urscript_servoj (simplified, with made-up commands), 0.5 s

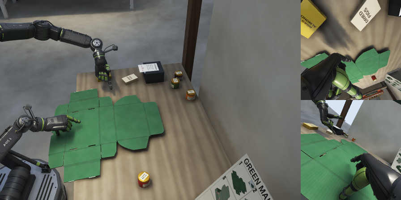R joints 26 26 -71 110 -15 -51 69, 419 40 26, 29 30 -91, 87 32 38, 72, tips 15 -16 122, 21 101 126, 5 40 64, -9 37 59, -21 38 54. L joints 60 52 -76 53 137 -62 91, 587 311 113, 40 -91 -3, 7 -1 100, 72, tips 15 16 122, 21 -101 126, 6 -40 64, -9 -38 58, -21 -37 55. Torso joints 446. Base. Camera 824 -827 989, -1 75 -67, 100 2 1
right: servoj([0.4467, 0.4543, -1.2374, 1.9131, -0.2654, -0.8987, 1.2057])
right: rq_move(64)
right: set_thumb([0.015, -0.016, 0.122])
right: set_index([0.021, 0.101, 0.126])
right: set_middle([0.005, 0.040, 0.064])
right: set_ring([-0.009, 0.037, 0.059])
right: set_little([-0.021, 0.038, 0.054])
left: servoj([1.0444, 0.9138, -1.3207, 0.9193, 2.3855, -1.0873, 1.5965])
left: rq_move(64)
left: set_thumb([0.015, 0.016, 0.122])
left: set_index([0.021, -0.101, 0.126])
left: set_middle([0.006, -0.040, 0.064])
left: set_ring([-0.009, -0.038, 0.058])
left: set_little([-0.021, -0.037, 0.055])
set_torso([0.446])
set_base([0.000, 0.000, 0.0000])

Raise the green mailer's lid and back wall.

right: servoj([0.3769, 0.4570, -1.2247, 1.8758, -0.4191, -0.8044, 1.2674])
right: rq_move(63)
right: set_thumb([0.016, -0.017, 0.122])
right: set_index([0.021, 0.105, 0.124])
right: set_ring([-0.010, 0.037, 0.059])
right: set_little([-0.020, 0.037, 0.055])
left: servoj([1.0349, 0.8995, -1.3225, 0.9123, 2.3772, -1.0733, 1.5937])
left: rq_move(65)
left: set_thumb([0.015, 0.016, 0.121])
left: set_index([0.021, -0.106, 0.124])
left: set_ring([-0.009, -0.038, 0.059])
left: set_little([-0.020, -0.037, 0.054])
set_base([0.000, 0.000, 0.0001])
